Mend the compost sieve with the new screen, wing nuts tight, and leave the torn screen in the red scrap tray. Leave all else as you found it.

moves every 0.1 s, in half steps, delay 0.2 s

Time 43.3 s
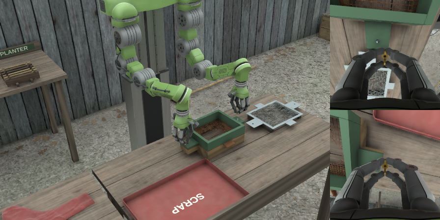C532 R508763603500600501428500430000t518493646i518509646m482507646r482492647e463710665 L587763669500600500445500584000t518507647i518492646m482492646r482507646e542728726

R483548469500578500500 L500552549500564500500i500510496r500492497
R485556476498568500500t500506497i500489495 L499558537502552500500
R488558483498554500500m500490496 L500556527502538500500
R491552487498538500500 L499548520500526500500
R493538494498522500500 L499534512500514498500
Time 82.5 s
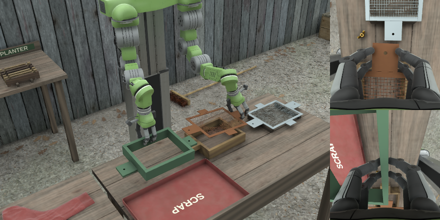C532 R468744581500600500445500583008t518489646i518513646m482513646r482489646e452702654 L585760656529594520554501416046t518530647i518468646m482466648r482533648e539714714

Li500496502
Li500495501r500487497
L501498504i500494500
hold
hold
hold
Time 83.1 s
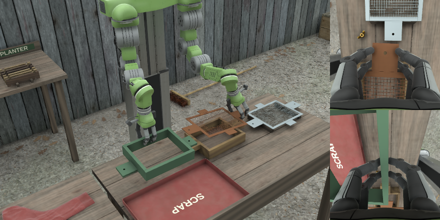C532 R467744581500600500445500583008t518489646i518513646m482513646r482489646e452702654 L585760656529594520554501416047t518530647i518467647m482466648r482533648e539714714

Li500502500 B502499497
Li500503500 B507497486
Li500505500 B515493472
B523489458
Li500505500 B529485446
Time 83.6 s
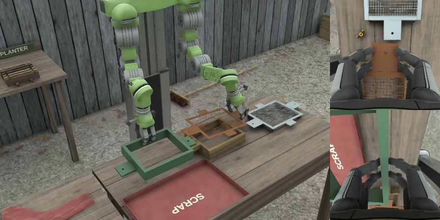C532 R467744581500600500446500584008t518489646i518513646m482513646r482489646e451702653 L585760655529594520553501415048t518530647i518466647m482466648r482533648e539714712

Li500505499 B534483437
B537481431
B538480428
B537480428
B535481431
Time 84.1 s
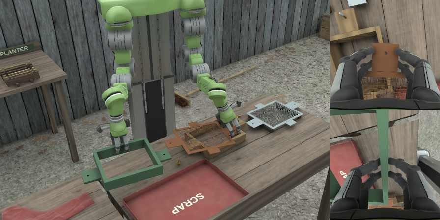C532 R435744567500600500465500594008t518489646i518513646m482513646r482489646e435702642 L566761613532594513533502406047t518531647i518468647m482466648r482534648e534714681

B532483438
B527486448
B521490459
B514493473
B507497487
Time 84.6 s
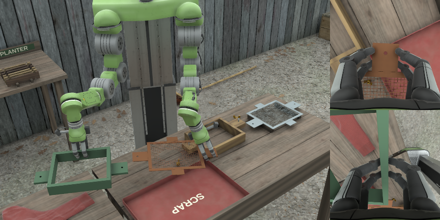C532 R398744561500600500487500599008t518489646i518513646m482513646r482489646e415702634 L537760576535594505511502401046t518531647i518469646m482466648r482534648e519714648

hold
hold
hold
hold
hold
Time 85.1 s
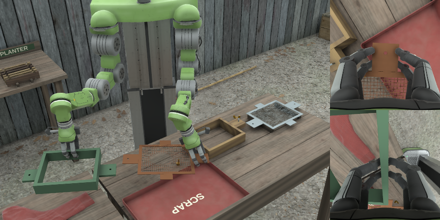C532 R387744562500600500494500600008t518489646i518513646m482513646r482489646e410702633 L527760567535594503504501400046t518531647i518469646m482466648r482534648e516714641

L498498500
hold
hold
hold
L504496499500496502500
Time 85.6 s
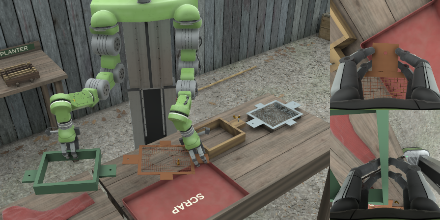C532 R387744561500600500494500600008t518489646i518513646m482513646r482489646e410702632 L526760567535594503504501400046t518531647i518469646m482466648r482534648e516714641

L508498492500492502500
L515498483499486504500
L522498477501480504500
L528498470500474502500
L531498465500470500500
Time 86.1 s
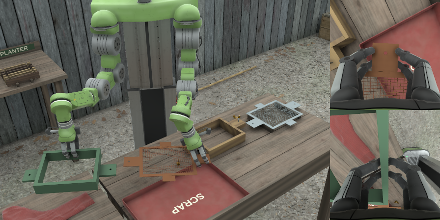C532 R387744562500600500494500600008t518489646i518513646m482513646r482489646e410702632 L528760565535594505510501401046t518531647i518469646m482466648r482534648e516713638

L534498463500466500500
L534498463498466500500
L531500465498468500500
L529502466499472498500
L526512471501476496500
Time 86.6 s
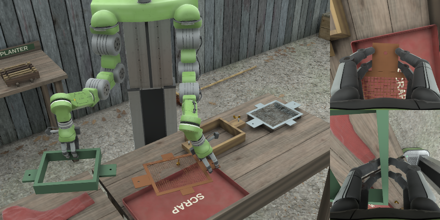C532 R387744561500600500494500600008t518489646i518513646m482513646r482489646e410702632 L537761555533593516539502408046t518531647i518469646m482466648r482534648e518709623

L519524480501482496500
L511538488499490498500
L505550495499496498500
L500552500500500498500
L497546503500500498500
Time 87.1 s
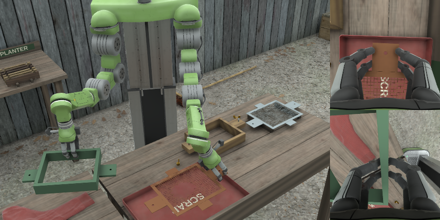C532 R387744561500600500494500600008t518489646i518513646m482513646r482489646e410702633 L543767548534591525557501418046t518531647i518469646m482467648r482534648e521705610

L499536504
L500530502
L500522502
L501514502
L501508502
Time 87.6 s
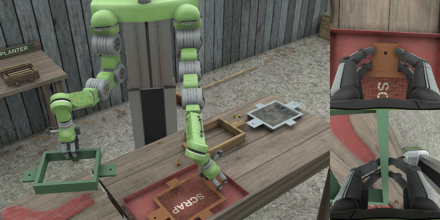C532 R387744561500600500494500600008t518489646i518513646m482513646r482489646e410702633 L543779548536589527557501418046t518531647i518469646m482467648r482534648e520708607

L501504502
L499502504498500501500
L500498502
hold
hold
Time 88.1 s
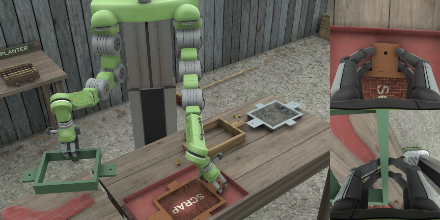C532 R387744561500600500494500600008t518489646i518513646m482513646r482489646e410702633 L543782548536589526557501418046t518531647i518469646m482467648r482534648e520708607

L501496502498500500500i500499501m500508499r500490498
Lt500501500i500499500m500503499r500496499
Lm500499500r500501500
Lt500502500i500499500m500499500r500501500
L501496504t500503500i500498500m500499500r500502500
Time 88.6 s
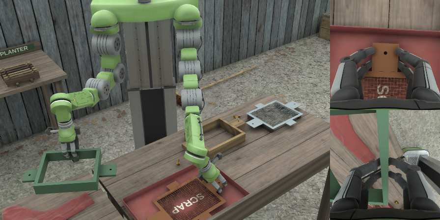C532 R387744561500600500494500600008t518489646i518513646m482513646r482489646e410702632 L543782548538589526557500418046t518531647i518469646m482466648r482534648e520708607

Lt500504500i500497500m500498500r500502500
Lt500508500i500494500m500495499r500505499
Lt500514500i500488500m500490499r500509498
L501492504t500517499i500488500m500490498r500511497
L501482504t501515499m500494499r500509497
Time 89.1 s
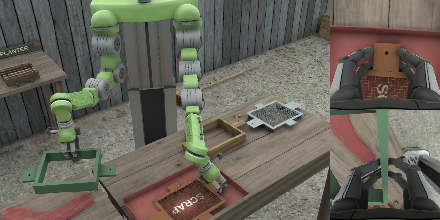C532 R387744561500600500494500600008t518489646i518513646m482513646r482489646e410702632 L543782548537589526557500418055t518536647i518465646m482462648r482541648e520709608

L505466503t501511499i500496500
L514446503r500499499
L529432509500502500500t500501500i500504500m500503500r500497500
L544424513500506500500t500489500i500515499m500514499r500483501
L566436518500510500500t500479499i500526496m500525496r500471499
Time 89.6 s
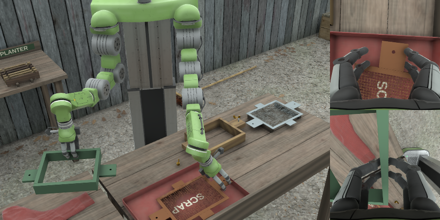C532 R387744561500600500494500600008t518489646i518513646m482513646r482489646e410702632 L545773548537589525557500418080t519550646i518454646m482454647r482554645e521708609

L589456524500516500500t500475497i500528494m500529494r500467496
L611478527500522500500t500505501i500487502m500488501r500505501
L623494528500528500500r500516502
L627504529500532498500i500476503
L629506530501532496500
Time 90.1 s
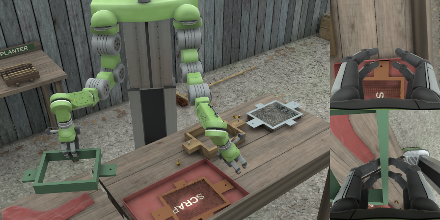C532 R387744562500600500494500600008t518489646i518513646m482513646r482489646e410702632 L567761553540590519544499410049t519535646i518471646m482471645r482532646e529708617

L631506530501532496500
L625506529501530496500i500499500
L611506527499528496500
L595504524500524494500
L566502516501518496500
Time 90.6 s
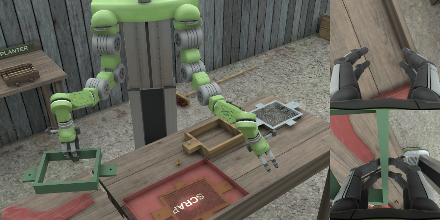C532 R388744562500600500494500600008t518489646i518513646m482513646r482489646e410702632 L602763560545589508516500401075t519545647i518454646m482455647r482545647e541713625

L541502510500510498500
L517502506499504498500
L503498503499502498500
hold
hold
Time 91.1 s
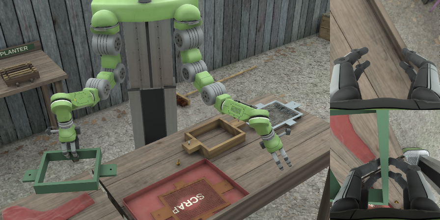C532 R388744562500600500494500600008t518489646i518513646m482513646r482489646e410702632 L616764563548588503505500400075t519545647i518454647m482455647r482545647e547714628

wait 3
L498498501
Rt501533478m499455467
hold
hold
B498501503
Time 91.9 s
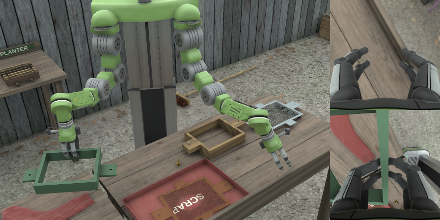C532 R388744562500600500494500600008t518489646i518513646m482513646r482489646e410702632 L615764563548588502505500400075t519545647i518454647m482455647r482545647e547714629

B493503513
B485506528
B477509542
B471512553
B466513562
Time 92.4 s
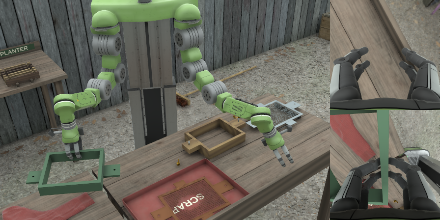C532 R391744561500600500492500600008t519489646i518513646m482513646r482489646e414702633 L619764568549587504507500400075t519545647i518454647m482455647r482545647e550714635

B462514568
B460515573
B460515572
B462514569
B465513564
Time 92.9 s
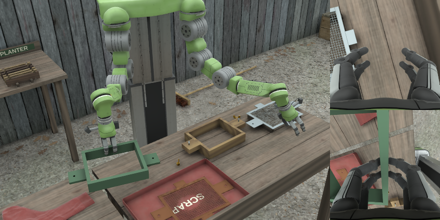C532 R432744567500600500467500594008t519489646i518513646m482513646r482489646e434702641 L651764631546588515532500405075t519545647i518454647m482455647r482545647e566714675

B470511555
B476509545
B483507531
B491504516
hold
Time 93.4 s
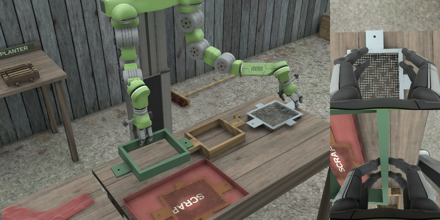C532 R466743581500600500446500584008t519489646i518513646m482513646r482489646e451702652 L664764692541588525552500415075t519545647i518454647m482455647r482545647e572714715

hold
hold
hold
hold
hold
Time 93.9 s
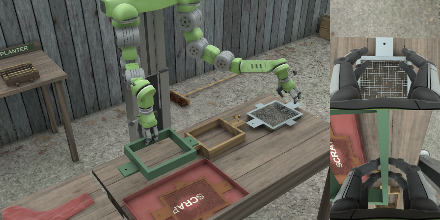C532 R469744581500600500444500583008t519489646i518513646m482513646r482489646e453702654 L665764698540587527555500416075t519545647i518454647m482455647r482545647e572714720

hold
hold
hold
hold
L503508505
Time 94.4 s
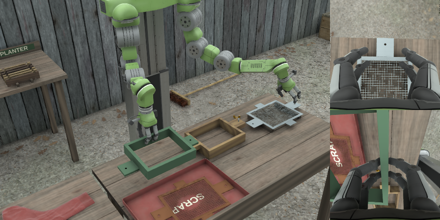C532 R469744582500600500444500583008t519489646i518513646m482513646r482489646e453702655 L665764699540588526555500416075t519545647i518454647m482455647r482545647e572714721

L506518510
L513536514
L521550515
L521552514
L519544513
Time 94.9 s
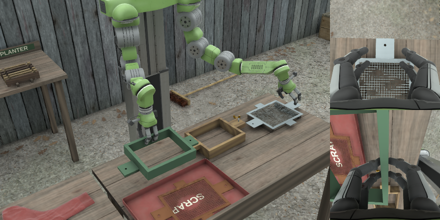C532 R469744582500600500444500583008t519489646i518513646m482513646r482489646e453702655 L666768701540588527555500416075t519545647i518454647m482455647r482545647e573715721

L514532512
L508522508
L504514507
L503506505
hold
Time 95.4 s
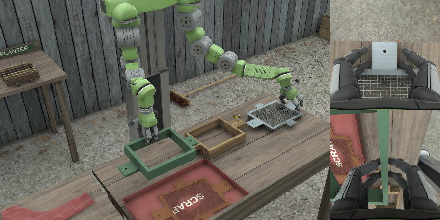C532 R469744582500600500444500583008t519489646i518513646m482513646r482489646e453702655 L671780703540588527555500416075t519545647i518454647m482455647r482545647e577715721

hold
hold
L498498501t500488500i500513500m500513500r500486500
hold
Lm500513500r500487500
Lm500508500r500491500
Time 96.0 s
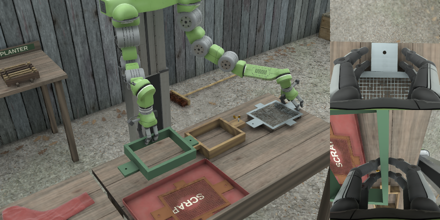C532 R469744582500600500444500583008t519489646i518513646m482513646r482489646e453702655 L672781704540588526555500416071t519543647i518456647m482456647r482543647e578716721

Li500503500m500510499r500492499
Li500504499m500513498r500487498
Lt499497500i500506500m500514498r500485497
Lt499496499i500506499m500515497
Lt499495499i500507499m500515497r500485497
Lt499495499i500507499
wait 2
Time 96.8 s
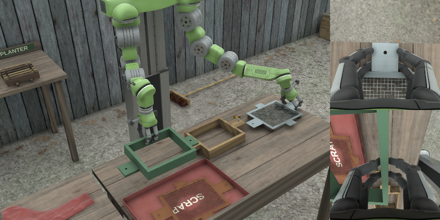C532 R469744582500600500444500583008t519489646i518513646m482513646r482489646e453702655 L672781704541587527555500416051t518533647i518467647m482469647r482531647e578716721

Lt501501500i500498501m500502499r500494499
Lt502502501i500497501m500504499r500491498
L498496501t502503501i500496501m500505498r500488497
Lt502504501m500509498r500486497
Lm500512497r500485496
Lt499500500m500515497r500485497
hold
Lt498492499i500502500m500506499r500498500
Li500503500m500510499
L498496501t499493499i500504500m500513498r500496499
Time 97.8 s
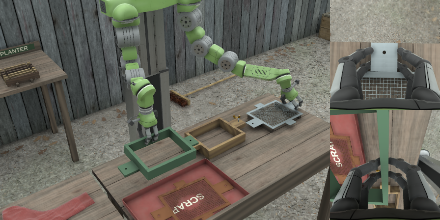C532 R469744582500600500444500583008t519489646i518513646m482513646r482489646e453702655 L672781704541587527555500416053t519535647i518466647m482466647r482529647e578716721

Lt500490499i500504500m500514498r500493498
Lt500488498i500504500m500515497r500490497
Lt500488498m500515497r500487497
hold
hold
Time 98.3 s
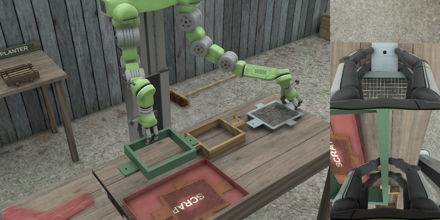C532 R469744582500600500444500583008t519489646i518513646m482513646r482489646e453702655 L672781704541587527555500416045t519528647i518467647m482468647r482531647e577716721

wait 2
L498494501
L498490501497500503500
L498484501497500505500
L498480501494500507500
L498470501494500507500t499501499i500502500r500496499
L498456501497500505500t499502499i500503500r500494498
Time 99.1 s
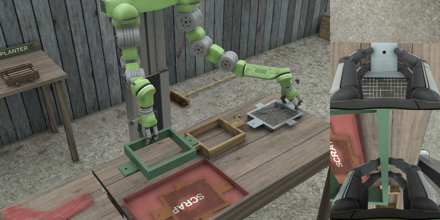C532 R469744582500600500444500583008t519489646i518513646m482513646r482489646e453702655 L672779704540588526555500416045t519527647i518466647m482467648r482530647e578715721

L498444501497500505500t499502499i500504500r500491498
L498438501r500487497
L498438501497498505500t499497500i500500501m500513497r500485497
L498446501t499495501i500499501m500512497
L500458502
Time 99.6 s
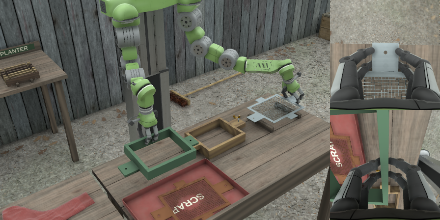C532 R469744582500600500444500583008t519489646i518513646m482513646r482489646e453702655 L672768704538589524555500416046t518530646i518469646m482469648r482534648e578712722

L498472501
L498484501
L498492501497500503500
L496496501497500505500
hold
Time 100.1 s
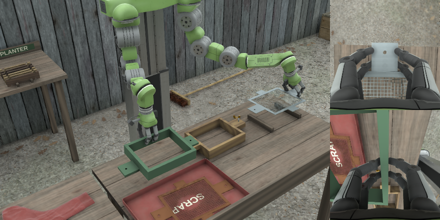C532 R469744582500600500444500583008t519489646i518513646m482513646r482489646e453702655 L672759704536590524555500417045t518528647i518467647m482467648r482532648e579709722

L498496501
L496496501
L487496495
L474496487
L452496478
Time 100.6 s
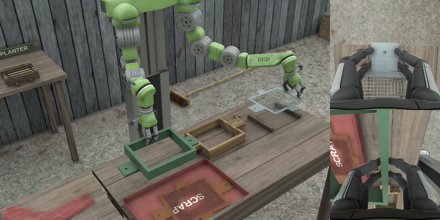C532 R469744582500600500444500583008t519489646i518513646m482513646r482489646e453702655 L672759704535591524555500417045t518528647i518467647m482467648r482532648e580708722

L432496469
L414496458
Rt499532478i501457470m501456467r501546466 L401496451
L395498449
L395498449
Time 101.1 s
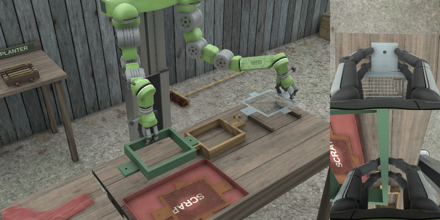C532 R469744582500600500444500583008t519489646i518513646m482513646r482489646e453702655 L658759697536590523555500417045t518528647i518467647m482467648r482532648e569713721

L397498450
L398498448
L396498447
L398498448500498502500
L397498450
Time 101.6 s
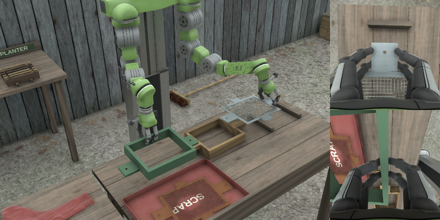C532 R469744582500600500444500583008t518489646i518513645m482513646r482489646e453702654 L630759682536590523555500417045t518528647i518467647m482467648r482532648e553718720

L397498450
L401500451
L409502453
L417506459
L426506465498500501500
